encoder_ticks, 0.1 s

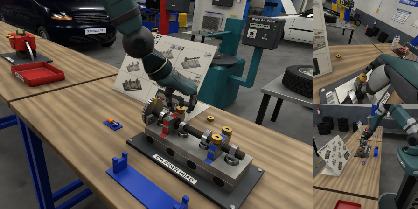R joints 47 47 105 -12 26, 497 -425 976, 27 11 -96, 38 -92 0, 21, tips 15 22 125, 16 71 126, 6 44 74. Torso joints 776. Base. Camera -38 -678 1279, 76 48 -45, 56 -82 7
2581,2581,3238,1915,2347,21,15,22,125,16,71,126,6,44,74,776,0,0,2048

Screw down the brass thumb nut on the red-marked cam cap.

2577,2580,3217,1957,2251,20,15,22,125,16,71,126,6,44,74,776,0,0,2048
